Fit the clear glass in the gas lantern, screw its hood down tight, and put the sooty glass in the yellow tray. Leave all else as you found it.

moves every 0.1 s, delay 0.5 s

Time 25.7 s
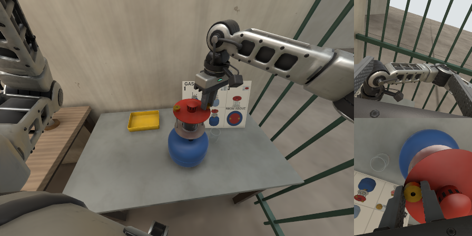C545 R529566333500600500418500443024e580521283 L505482306597507524524495403110e414537311 E517545

R500500500500560500500
R500500500500560500500
R500500500500560500500
R500500500500560500500
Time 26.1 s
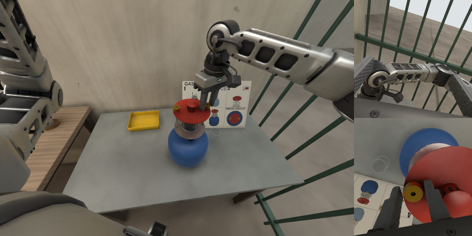C545 R529566333500600500410500456032e580521283 L505482306597507524524495403110e414537311 E517545

R500500500500560500500
R500500500500561500500
R500500500500561500500
R500500500500560500500
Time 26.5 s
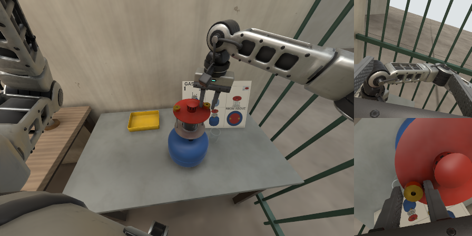C545 R529566333500600500414500550032e581520283 L505482307597507524524495403110e414537311 E517545

R500500500500560500500
R500500500500560500500
R500500500500560500500
R500500500500560500500
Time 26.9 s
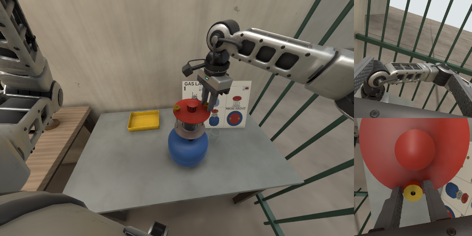C545 R529566333500600500474500597032e581520283 L505482307597507524524495403110e414537311 E517545

R500500500500560500500e499504501
R500500500500561500500
R500500500500561500500
R500500500500560499500
